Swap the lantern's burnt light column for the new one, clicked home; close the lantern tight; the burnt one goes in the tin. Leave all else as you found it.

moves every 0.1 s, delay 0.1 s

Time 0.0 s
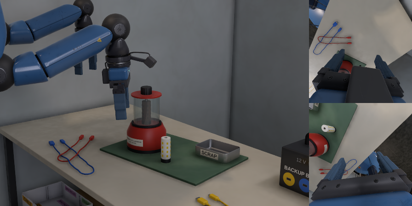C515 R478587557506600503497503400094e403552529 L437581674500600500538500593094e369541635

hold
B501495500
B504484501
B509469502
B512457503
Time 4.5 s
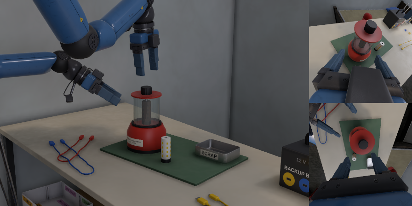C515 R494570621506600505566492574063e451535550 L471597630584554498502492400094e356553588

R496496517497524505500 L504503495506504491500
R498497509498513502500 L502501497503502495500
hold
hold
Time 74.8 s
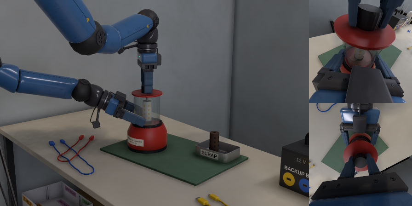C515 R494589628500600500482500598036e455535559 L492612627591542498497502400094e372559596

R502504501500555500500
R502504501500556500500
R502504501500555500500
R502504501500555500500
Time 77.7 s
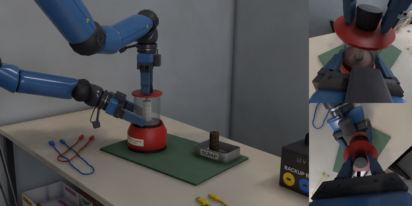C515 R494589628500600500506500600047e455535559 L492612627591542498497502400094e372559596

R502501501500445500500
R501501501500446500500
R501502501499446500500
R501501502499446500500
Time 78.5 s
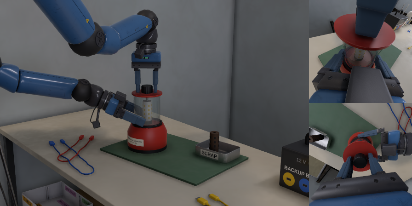C515 R494589628500600500400500496047e455535558 L492612627591542498497502400094e372559596

R502502501499446500500
R501502501499445500500
R501501502500445500500
R501501501500446500500
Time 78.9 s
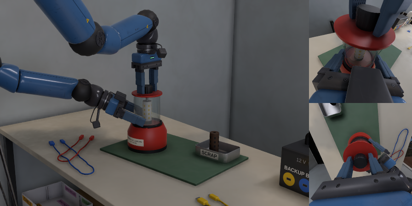C515 R494589628500600500428500430047e455535559 L492612627591542498497502400094e372559596

R501501501500446500500
R502501501500446500500
R502501501500446500500
R501501501499446500500
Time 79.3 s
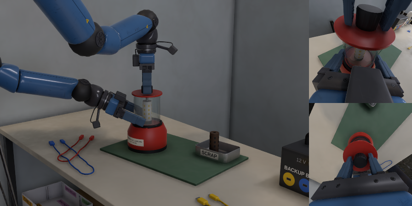C515 R494589628500600500514500401047e455535558 L492612627591542498497502400094e372559596

R501501501499449500500
R501501502500468500500
hold
hold
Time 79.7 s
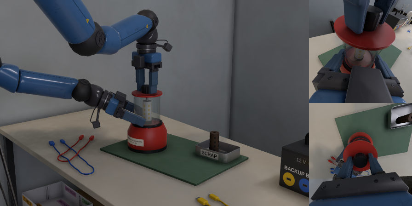C515 R494589628500600500574500432047e455535559 L492612627591542498497502400094e372559596

R502501501500500501460
R502501501500500501460
R502501501500500500460
hold
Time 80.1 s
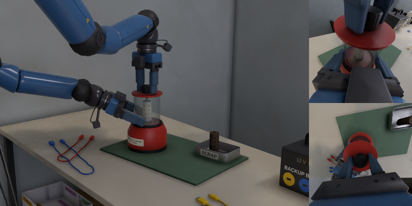C515 R494589628500600500574500433046e455535559 L492612627591542498497502400094e372559596

R501501501499501500490
R501501501499501500490
R501501501500504500490
R501501501500523500500
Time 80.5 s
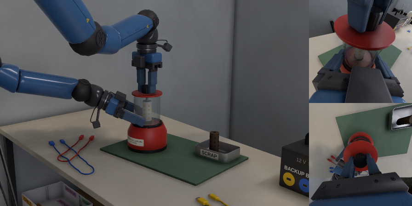C515 R494589628500600500574500433036e455535559 L492612627591542498497502400094e372559596

R501501501500543500500
R501501501500552500500
R501501501500554500500
R502501501500554500500
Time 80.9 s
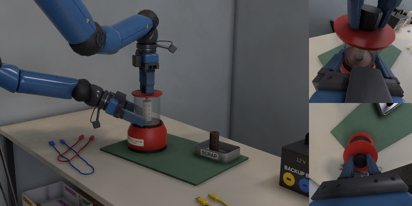C515 R494589628500600500528500404036e455535559 L492612627591542498497502400094e372559596

R502501501500554500500
R501501500500555500500
R501501500500555500500
R501501500500554500500
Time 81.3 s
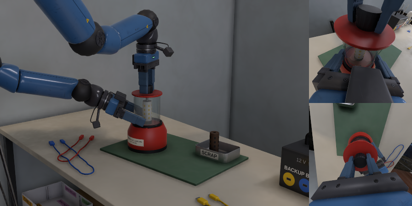C515 R494589628500600500447500415036e455535559 L492612627591542498497502400094e372559596

R501501500500554500500
R501501500500554500500
R501501500500554500500
R501501500500554500500
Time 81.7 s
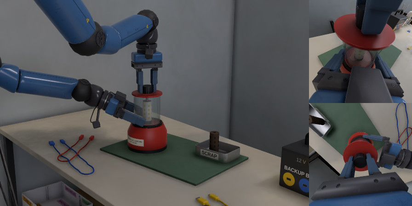C515 R494589628500600500402500482036e455535559 L492612627591542498497502400094e372559596

R501501500500555500500
R501501500500555500500
R501501500500554500500
R501501500500554500500
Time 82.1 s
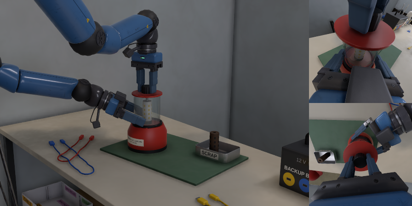C515 R494589628500600500415500553036e455535559 L492612627591542498497502400094e372559596

R501501500500554500500
R501501500500554500500
R501501500500554500500
R501501500500554500500
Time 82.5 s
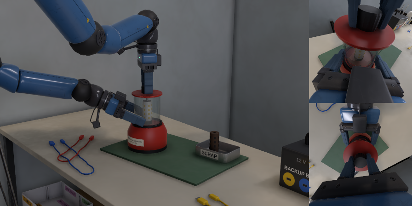C515 R494589628500600500482500598036e455535559 L492612627591542498497502400094e372559596

R501501501500554500500
R501501501500555500500
R501501501500555500500
R501501501500554500500
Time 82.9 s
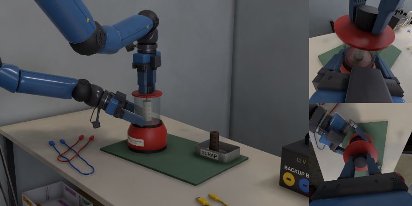C515 R494589628500600500569500572036e455535559 L492612627591542498497502400094e372559596

R501501501500554500500
R501501501500554500500
R501501501500550500500
R501501501500531500500
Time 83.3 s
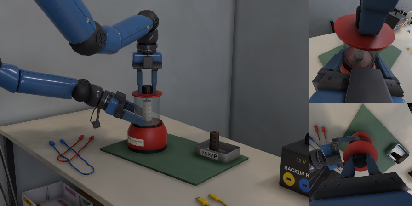C515 R494589628500600500600500498036e455535559 L492612627591542498497502400094e372559596

R501501501500511500500
hold
hold
R501501501500499500511
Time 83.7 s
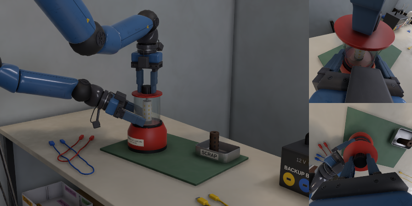C515 R494589628500600500595500470036e455535559 L493612627591542498497502400094e372559596

hold
hold
hold
hold
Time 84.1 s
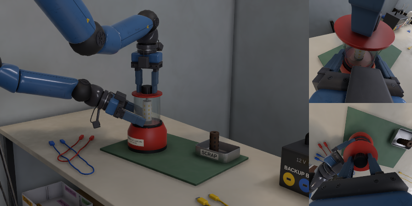C515 R494589628500600500596500471047e455535559 L493612627591542498497502400094e372559596

hold
R502501501500497500500
R502502501500477500500
R501502501500456500500
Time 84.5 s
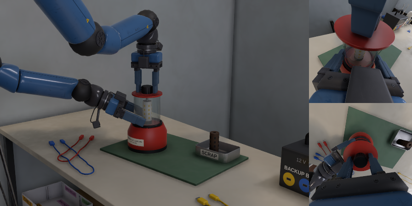C515 R494589628500600500597500477047e455535559 L493612627591542498497502400094e372559596

R501501501500448500500
R501500501500446500500
R502501501500446500500
R502501501500446500500
